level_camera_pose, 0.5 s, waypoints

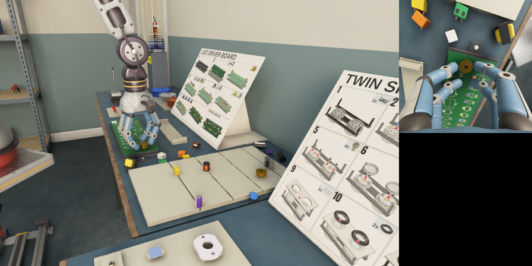R -171 302 702, 1 100 0, -77 1 -64, 28, tips 18 -21 147, 18 23 147, -18 15 144, -18 -15 144. Base. Camera 339, 0 37 93, 100 0 0
R457576426501600500423501436028t500500500i500500500m500500500r500500500 B500500500

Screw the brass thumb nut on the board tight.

R456576421501600500518500402028t500499500i500499500m500507503r500494502
